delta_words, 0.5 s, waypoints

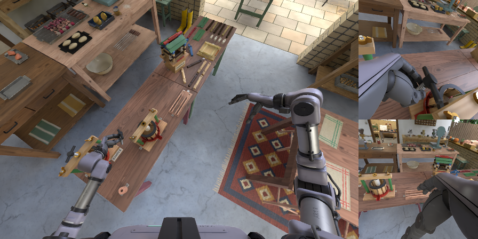R 292 523 245, -42 87 -25, -51 0 86, 96, tips 15 -12 123, 26 105 124, 5 106 125, -16 106 122, -40 102 103. L -378 755 170, 64 63 44, 73 -31 -61, 8, tips 15 -35 124, 21 -58 125, 5 -58 125, -12 -42 56, -28 -40 51. Base. Head 0 69. Camera 981, 0 93 36, 100 0 0

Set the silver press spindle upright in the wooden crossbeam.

R right 0 tipaway 0t500500500 L right 83 up 76 away 71 tipaway 23 cw 20 tipright 12 close 8t505467483i499518492m500515492r500501500l500500500 B500500500
